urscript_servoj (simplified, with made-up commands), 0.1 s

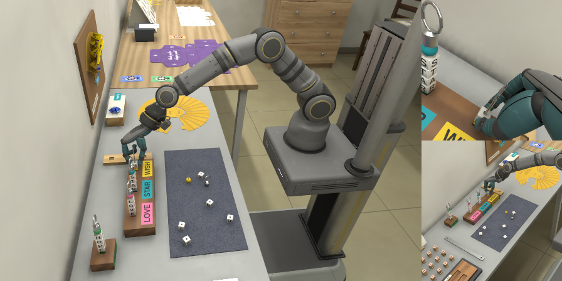R joints 7 40 15 83 17 22 -6, 636 106 55, -1 34 -94, 100 1 -1, 4, tips 13 27 104, 13 50 105, 6 37 53. Torso joints 458. Camera 546 812 665, -15 -78 -60, -99 15 5
servoj([0.1288, 0.6905, 0.2642, 1.4405, 0.2917, 0.3772, -0.1054])
rq_move(243)
set_thumb([0.013, 0.027, 0.104])
set_index([0.013, 0.050, 0.105])
set_middle([0.006, 0.037, 0.053])
set_torso([0.458])

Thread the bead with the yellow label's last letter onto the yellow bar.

servoj([0.1337, 0.7040, 0.2712, 1.4474, 0.2940, 0.3570, -0.1152])
rq_move(255)
set_thumb([0.015, 0.038, 0.101])
set_index([0.015, 0.039, 0.101])
